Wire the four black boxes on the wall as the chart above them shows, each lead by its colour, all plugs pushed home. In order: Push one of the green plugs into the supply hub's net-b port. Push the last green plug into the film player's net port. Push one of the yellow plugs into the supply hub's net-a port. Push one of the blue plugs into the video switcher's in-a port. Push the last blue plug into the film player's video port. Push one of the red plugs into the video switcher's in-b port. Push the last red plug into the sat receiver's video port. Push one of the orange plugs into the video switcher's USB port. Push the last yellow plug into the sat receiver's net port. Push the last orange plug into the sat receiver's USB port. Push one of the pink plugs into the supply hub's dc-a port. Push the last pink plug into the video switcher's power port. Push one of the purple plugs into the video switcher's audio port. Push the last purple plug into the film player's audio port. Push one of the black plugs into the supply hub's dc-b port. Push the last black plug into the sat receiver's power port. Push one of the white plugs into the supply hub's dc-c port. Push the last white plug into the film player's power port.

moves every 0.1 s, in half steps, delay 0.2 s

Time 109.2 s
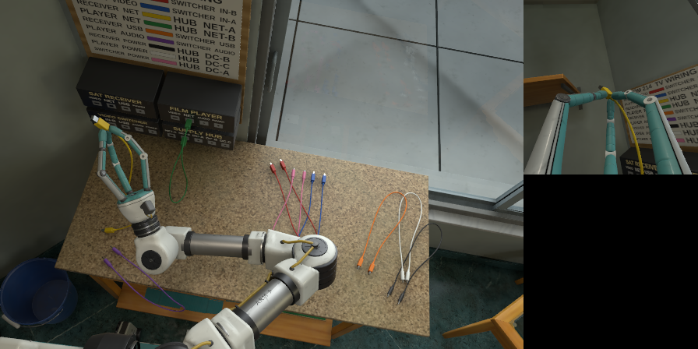C564 R437709376468444576550558564008t500485699i507504700m492504700e548741315

R547548537481530526500
R527564536474526525500
R507578534471524523500e446558524
R496586534470526518500e438558527
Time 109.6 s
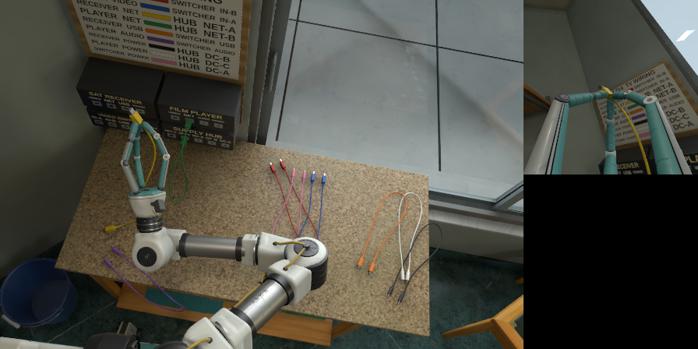C564 R450715384492446584552570549008t500485699i507504700m492504700e544749316

R489588533471530511500
R485590532472534504500e420574519
R484590529474536498500e414592503
R483592531476538494500e409604487
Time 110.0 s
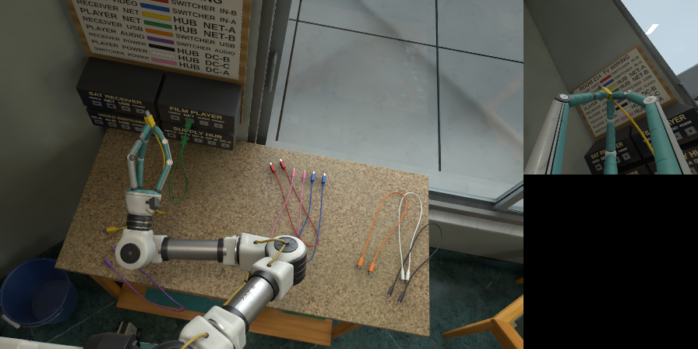C564 R453731391512462592549582528008t500485699i507504700m492504700e532759321

R484590529476538491500e407602477
R484588529475536488500e405594471
R484586529474534484500e409584466
R484584529472530480500e413576462
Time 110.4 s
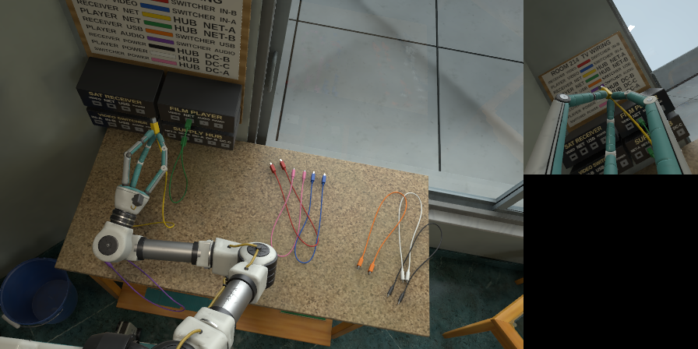C564 R452749397532475592555583503008t500485699i507504700m492504700e516776320

R484584526472528477500e416566461
R483582525472526477500e415560460
R484582523471526476500e416546467
R483580522472524474500e424530482
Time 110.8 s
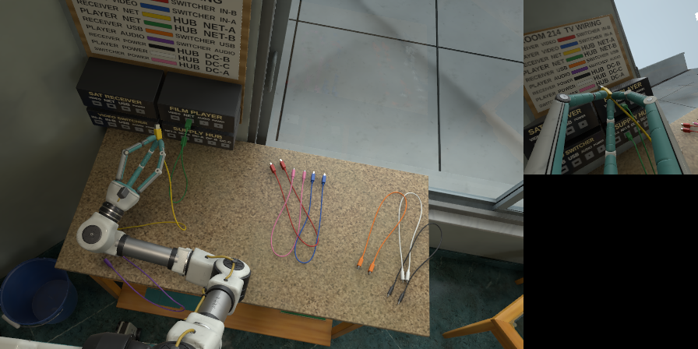C564 R450765402547485587562575479008t500485699i507504700m492504700e500790314

R484576512470524473500
R485568505472522474500
R489546498479514484500
R493522496
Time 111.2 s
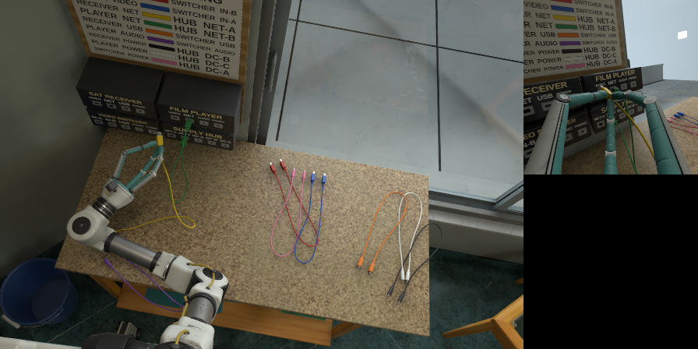C564 R448780406559491580568559457008t500485699i507504700m492504700e486797310

hold
hold
hold
R492520490490506491500e475512483
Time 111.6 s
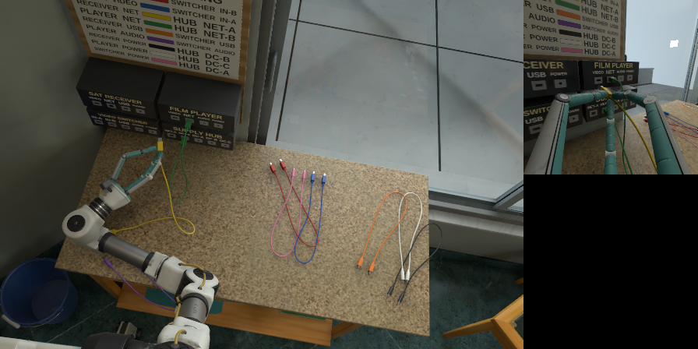C564 R448786405563494577569550448008t500485699i507504700m492504700e481797309

R488544481478514480500e456518474
R482562475470518473500
R483564474469518472500e444514476
R483564474468518473500e441514473
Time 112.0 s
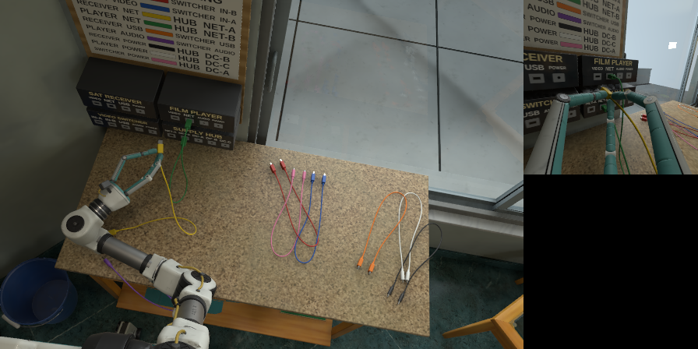C564 R447790404566495575569544443008t500485699i507504700m492504700e478799307

R485564475469518475500e441510476
R487556485472516477500
R492548500475514480500
R499532528482510487500
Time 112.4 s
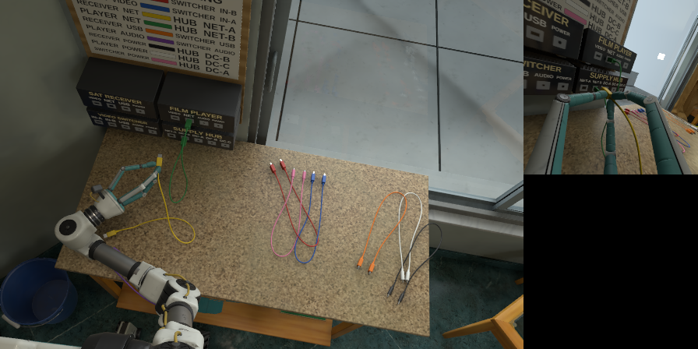C564 R445802399573497568567520429008t500485699i507504700m492504700e467801302

R505518551491506492500
R510506569
R512502573
R509498562
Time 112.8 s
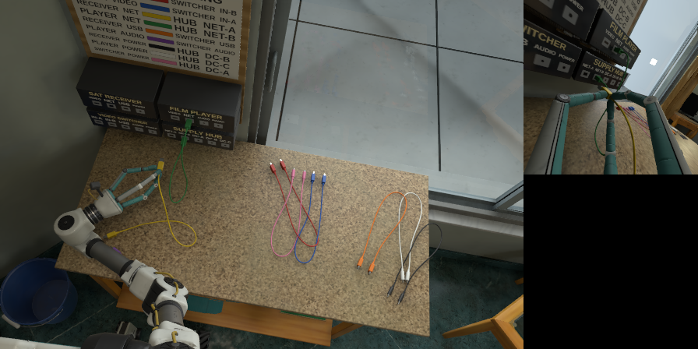C564 R445809403578496563563505423008t500485699i507504700m492504700e460799304

R506498546
R503496527
R501496511
hold
